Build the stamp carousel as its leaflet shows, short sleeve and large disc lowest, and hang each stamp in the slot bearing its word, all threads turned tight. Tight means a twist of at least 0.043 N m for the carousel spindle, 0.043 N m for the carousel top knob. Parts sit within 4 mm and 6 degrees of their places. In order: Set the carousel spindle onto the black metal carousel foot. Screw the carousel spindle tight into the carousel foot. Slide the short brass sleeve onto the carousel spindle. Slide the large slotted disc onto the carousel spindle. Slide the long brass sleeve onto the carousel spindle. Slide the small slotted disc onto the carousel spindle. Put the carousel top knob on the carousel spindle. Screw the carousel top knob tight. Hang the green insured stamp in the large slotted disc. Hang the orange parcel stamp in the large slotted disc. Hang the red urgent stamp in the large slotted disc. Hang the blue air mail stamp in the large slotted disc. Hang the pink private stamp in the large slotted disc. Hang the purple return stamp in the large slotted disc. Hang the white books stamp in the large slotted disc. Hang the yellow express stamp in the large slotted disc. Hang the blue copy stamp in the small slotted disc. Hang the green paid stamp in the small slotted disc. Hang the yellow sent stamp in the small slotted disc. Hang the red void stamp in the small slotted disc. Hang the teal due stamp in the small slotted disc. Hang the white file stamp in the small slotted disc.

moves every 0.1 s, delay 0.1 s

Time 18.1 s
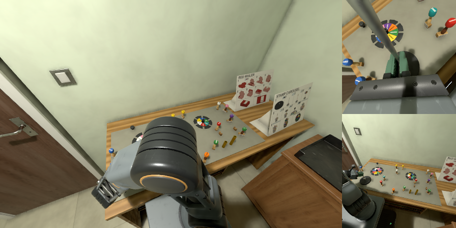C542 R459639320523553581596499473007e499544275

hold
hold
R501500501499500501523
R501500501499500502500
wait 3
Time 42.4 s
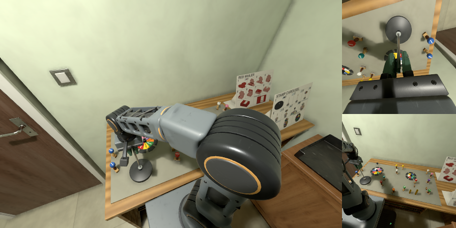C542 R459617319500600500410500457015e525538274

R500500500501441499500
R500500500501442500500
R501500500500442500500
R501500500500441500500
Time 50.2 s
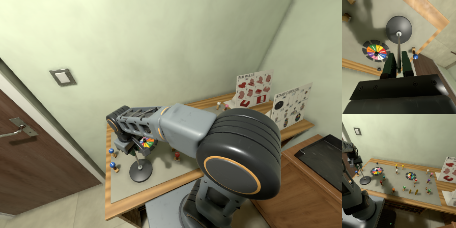C542 R459618319500600500462499408016e525538274

hold
hold
R500500500500500500484
hold
hold
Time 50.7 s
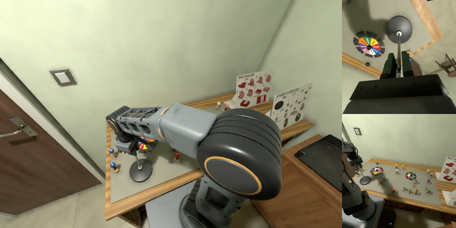C542 R459618319500600500479500402016e525538274

hold
hold
hold
R500500500500504500500
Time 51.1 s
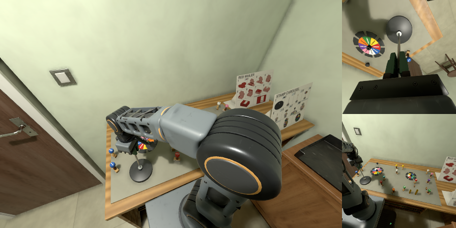C542 R459618319500600500479500402008e525538274

R500500500500520500500
R500500500499538500500
R500500500499545500500
R500500500499546500500
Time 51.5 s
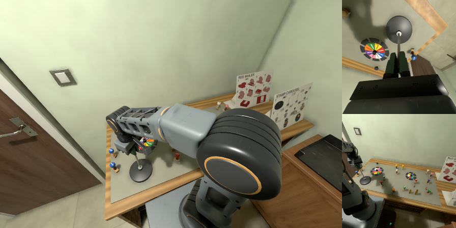C542 R459618319500600500451500413007e525538274

R500500500499547500500
R500500500499548500500
R500500500500547501500
R500500500500546501500
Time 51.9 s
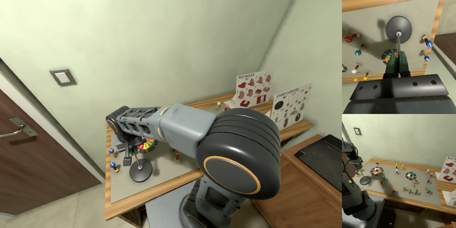C542 R459618319500600500406500467007e525538274

R499500500499547501500
R499500500499545501500
R500500500500537501500
R499500500500527501500
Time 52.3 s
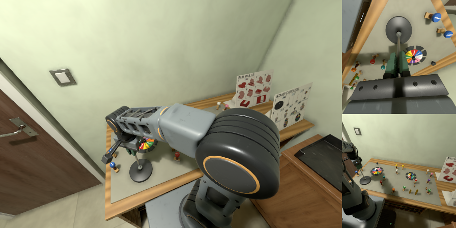C542 R459618319500600500407500536007e524538274

R499500500500523501500
R499500500500522501500
R499500500500522501500
R500500501500522501500
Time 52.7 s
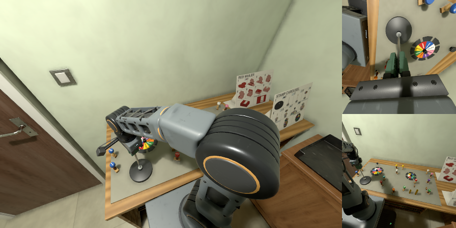C542 R459618319500600500427500568008e524538274

R500500501500522500500
R500500501501521500500
R499500500501513501500
R499500500
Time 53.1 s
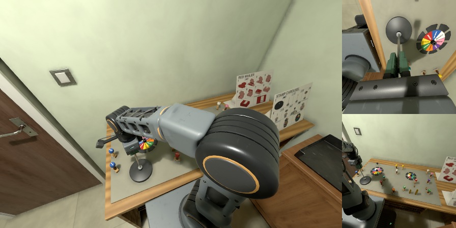C542 R459618319501600500453500588008e524538274

hold
R499500500500500500500
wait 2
R499500500500508500500
R499500500500516500500
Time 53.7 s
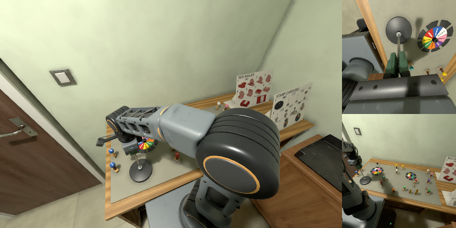C542 R459618319500600500457500590007e524538274

R500500501501518501500
R500500501501518501500
R500500501500519500500
R500500500500519500500
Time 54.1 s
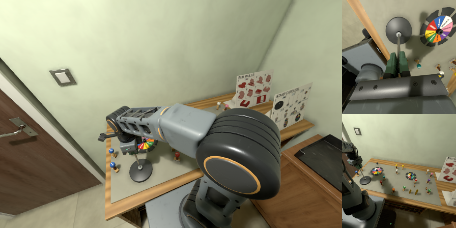C542 R459618319500600500481500598008e525538274

R499500500500519500500
R500500501500518500500
R500500501501511500500
hold
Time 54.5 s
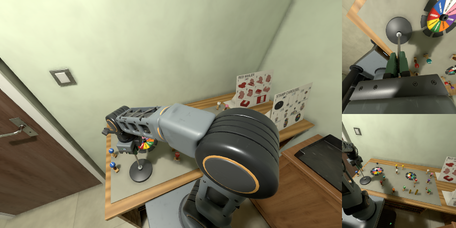C542 R459618319500600500510500600008e524538274

hold
R500500500500500500510
R500500500500500500509
hold
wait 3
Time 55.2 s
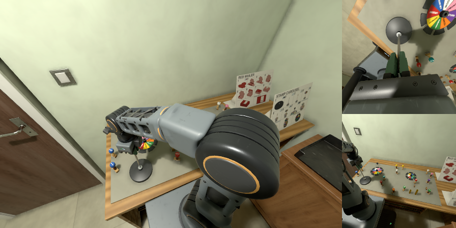C542 R459618319500600500513500599007e524538274

hold
hold
R500500500500496500500
R500500500500479500500
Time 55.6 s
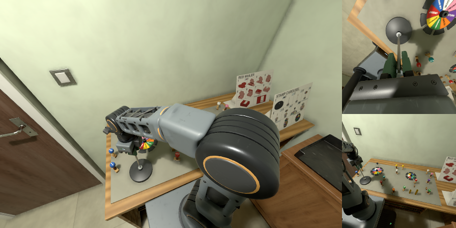C542 R459618319500600500512500599016e524538274

R500500500500460500500
R500500500501451500500
R500500500501449500500
R500500500500449500500
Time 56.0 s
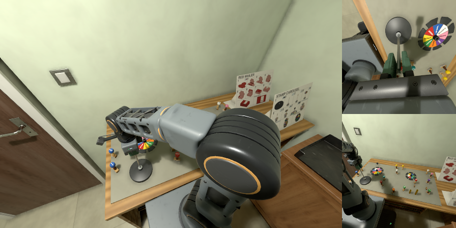C542 R459618319500600501454499589016e525538274

R500500500500453500500
R500500501500471500500
hold
R500500500
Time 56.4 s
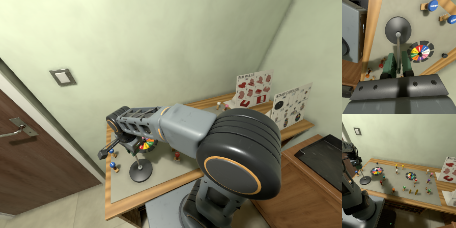C542 R459618319500600500414499551016e525538274

hold
R500500500500500500484
R500500500
hold
hold
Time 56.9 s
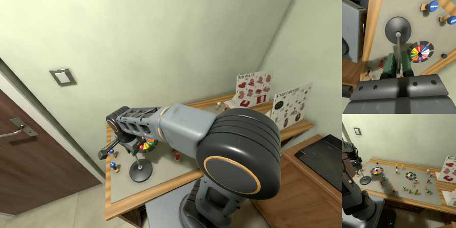C542 R459618319500600500414500551011e525538274

hold
hold
R500500500500501500500
R500500501500508500500
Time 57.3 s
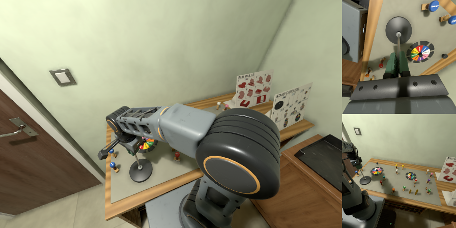C542 R459618319500600500414500551007e524538274

R500500501500516501500
R499500500500519501500
R499500500500519501500
R499500500501519501500
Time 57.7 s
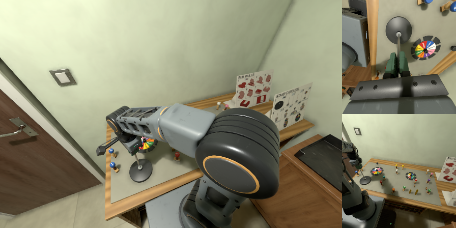C542 R459618319500600500428500570008e524538274

R499500500501519500500
R500500501500519500500
R500500501500517501500
R500500500500511501500
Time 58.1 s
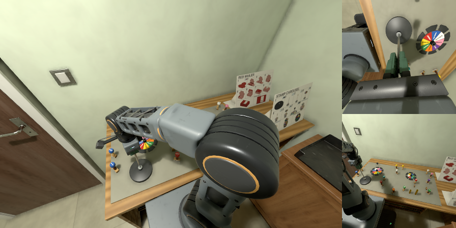C542 R459618319501600500451500587008e524538274

hold
hold
R499500501501500500515
hold
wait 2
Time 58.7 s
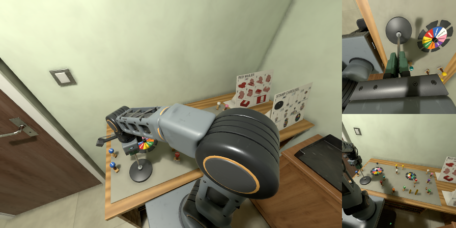C542 R459618319500600500457500590007e524538274

R500500500
hold
hold
hold
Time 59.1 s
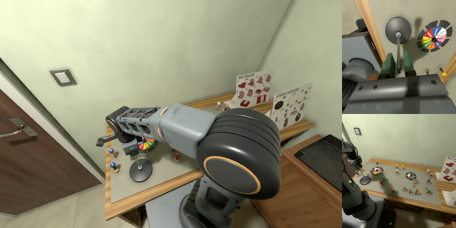C542 R459618319500600500457500590022e525538274

R500495500
R500489500
R501482500
R503477501499499500512
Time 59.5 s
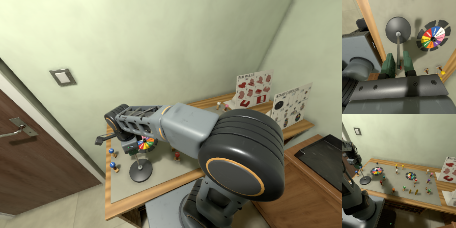C542 R459614319500600501457500590022e525538273

R510474504499497501500
R519474507499495502500
R533475512498492504500
R544477517497489505500
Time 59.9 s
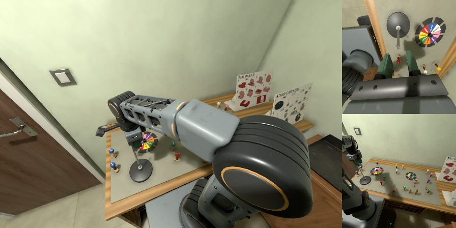C542 R465603321497600499451500587034e530538270

R550484518496486505500
R552493518495485505500
R553506517495484506500
R553517516494482506500
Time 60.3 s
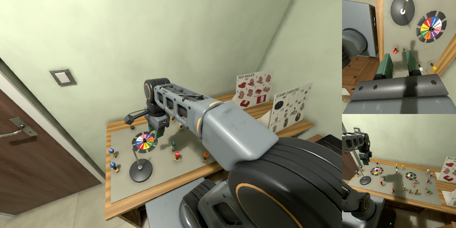C542 R487597330489599491434500575034e534539261

R553523516493481505500
R553525516493482504500
R554526516493482504500
R555526515492481504500
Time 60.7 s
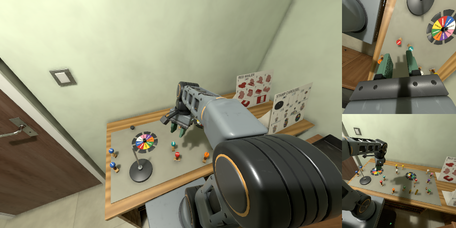C542 R510607336484596477416499555034e529539264

R555526515491481503500
R555526516491482502500
R555526515491482502500
R555527515491482501500
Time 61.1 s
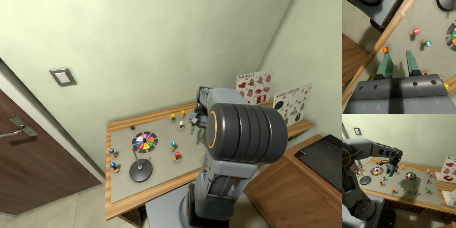C542 R534618343487591460404499530034e529539283

R555527515492482500500
R555528515492483500500
R555529514491483500500
R554529514492483499500
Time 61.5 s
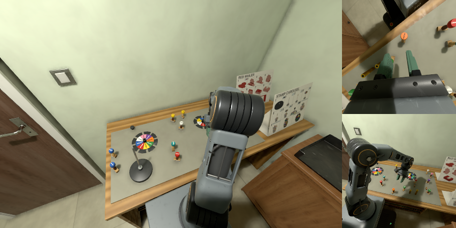C542 R558629350497585447400499504034e537545302

R553528514492484498500
R549526513493485498500
R537520511495488498500
R524513507497492498500
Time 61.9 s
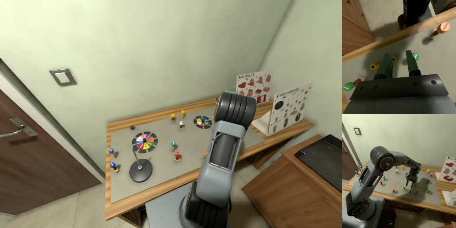C542 R580641355511578439402499482034e546556318

R512507503
hold
hold
hold
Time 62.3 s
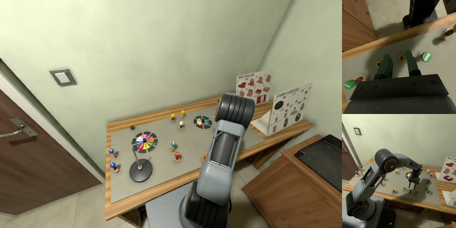C542 R584643357515577438403500477034e549560321

hold
R500508498499499500500
R500517495
R500523494
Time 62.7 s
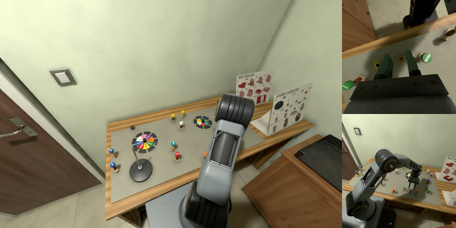C542 R584645356515576437403500476034e549560322

R500524494
R500519496
R500513498
R500506500
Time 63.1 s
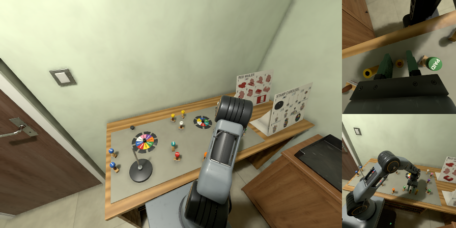C542 R584654354515576437403500476034e550563324

hold
R500500500
R500500500500500500466
R500500500
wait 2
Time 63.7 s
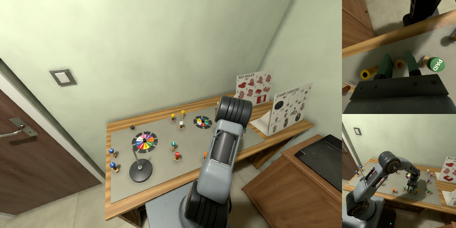C542 R584656354515576437403500476034e551564325

hold
hold
hold
hold
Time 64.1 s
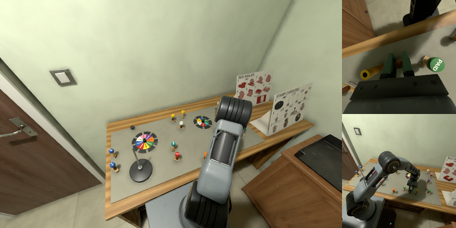C542 R584656354515576437403500476017e551563325

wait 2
R500496500
R500491500
R499484499
R497477499
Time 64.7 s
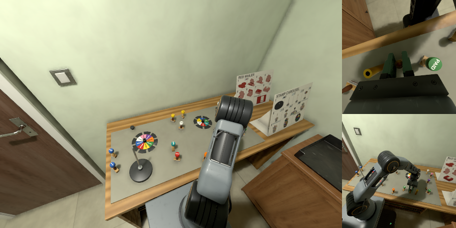C542 R584653354515576437403500476017e550563324

R492470496500502500500
R486464492500504500500
R478458486499506500500
R471455483499507500500
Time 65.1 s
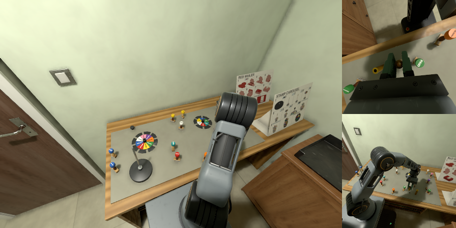C542 R580639351513577437402500480017e547556318

R469454482499508500500
R468453481499509500500
R468453481500508500500
R467453482500508501500
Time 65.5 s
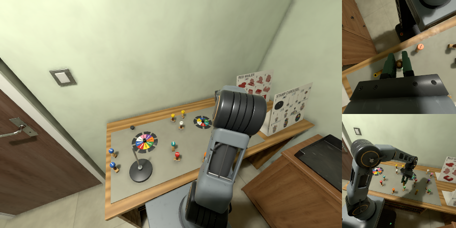C542 R566618343506576435400500492017e539546304

R464459483499510501500
R459468485499511500500
R451480487499512500500
R445489489500513501500
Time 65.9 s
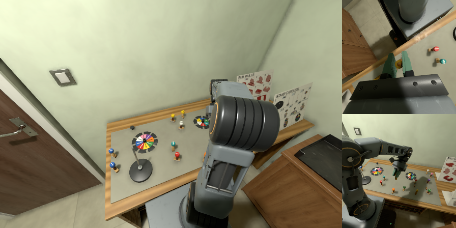C542 R549602336496576435400501506017e532540290

R442495491500514501500
R440498492500515501500
R439498493501514501500
R439496494501513501500
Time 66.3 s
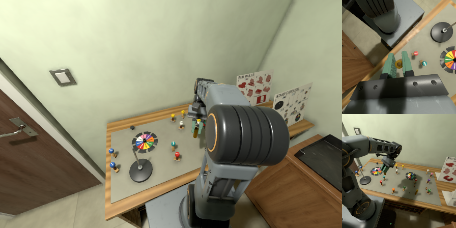C542 R523600331483576438404500526017e528539281

R439494495500511501500
R440493496500509501500
R440492497500508501500
R440491497500508501500
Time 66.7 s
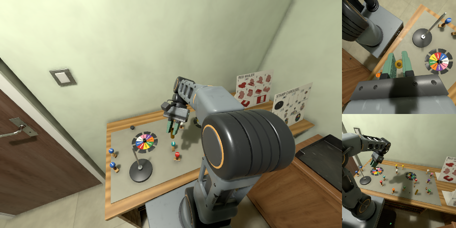C542 R497597329475577441408500540017e527538277

R440491498499508501500
R442492498499507501500
R449494496500506501500
R459497495500505500500
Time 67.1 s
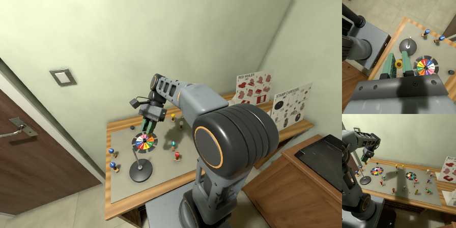C542 R472594327469576444413500549017e524539280

R475500495
R487502496
R495502498500501501500
hold
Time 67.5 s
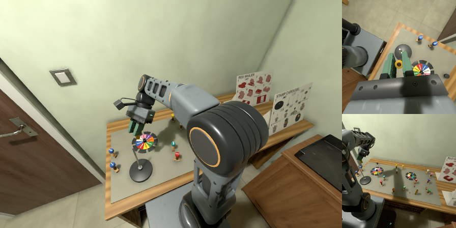C542 R462594325467576445414500552017e522539281

hold
R497500495
R493501489
R490503484
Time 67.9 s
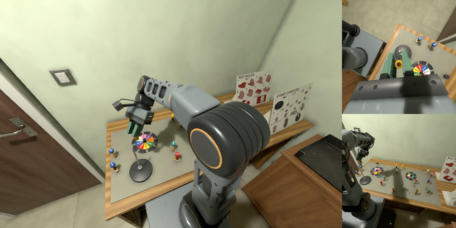C542 R461594323466576445415500552017e522539280

R489503482
R492503487
R496503493
R499502498
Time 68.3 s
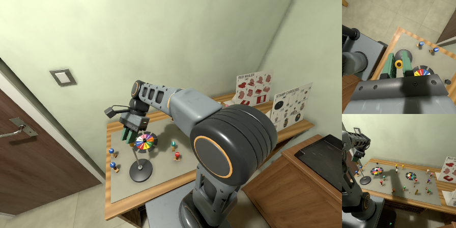C542 R457595317466576445415500552017e523539278

hold
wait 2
R500501500
R500503500
R500504500
